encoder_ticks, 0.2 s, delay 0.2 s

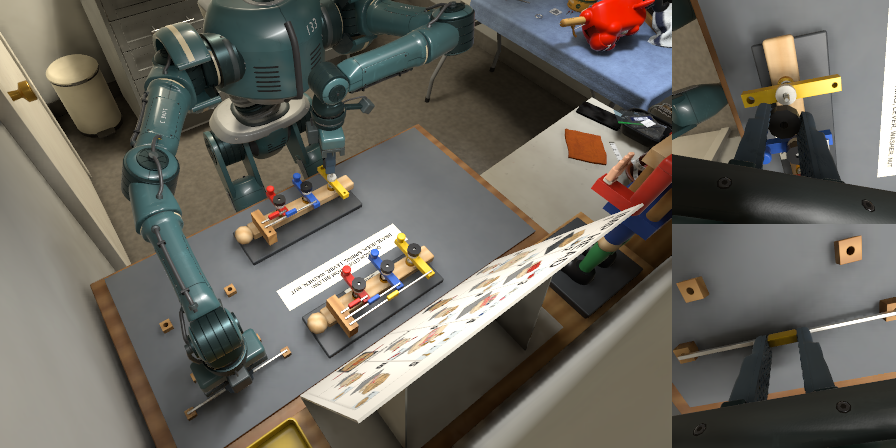R joints 94 35 -115 35 111 -80 -2, 612 -424 901, 1 0 -100, 1 100 0, 25. L joints 106 9 -93 106 -74 86 161, 335 -39 1001, 0 1 -100, 91 -41 0, 25. Torso joints 366. Base. Camera 895 -431 1699, -48 36 -80, 58 82 2
3120,2445,742,2444,3306,1138,2022,25,3258,2153,994,3254,1202,3030,3885,25,366,0,0,2048

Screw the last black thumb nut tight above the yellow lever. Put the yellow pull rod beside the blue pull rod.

3119,2444,743,2442,3307,1138,2021,0,3238,2163,972,3265,1175,3012,3882,1,365,0,0,2048
